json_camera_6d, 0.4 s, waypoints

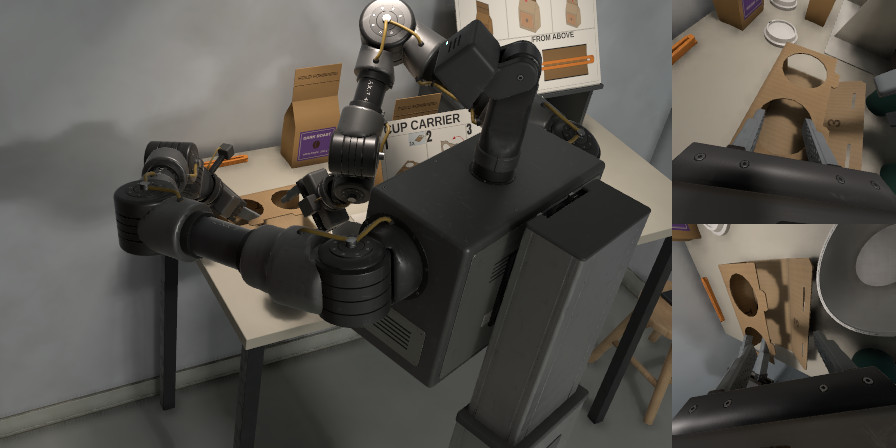R -77 -11 1806, -54 35 77, 44 89 -10, 80. L -188 -30 1876, 48 28 83, 64 53 -55, 53. Base. Camera 1191, 12 -79 -60
{"right": {"position": [-0.077, -0.011, 1.806], "rotation": [0.720, -0.283, 0.634, 0.437, 0.894, -0.098], "gripper": 0.080}, "left": {"position": [-0.188, -0.030, 1.876], "rotation": [0.598, -0.798, -0.072, 0.644, 0.533, -0.549], "gripper": 0.053}, "base": [0.000, 0.000, 0.000]}

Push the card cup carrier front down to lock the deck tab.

{"right": {"position": [-0.082, -0.001, 1.817], "rotation": [0.779, -0.075, 0.623, 0.297, 0.919, -0.261], "gripper": 0.080}, "left": {"position": [-0.188, -0.028, 1.877], "rotation": [0.596, -0.800, -0.067, 0.645, 0.528, -0.552], "gripper": 0.058}, "base": [0.000, 0.000, 0.000]}
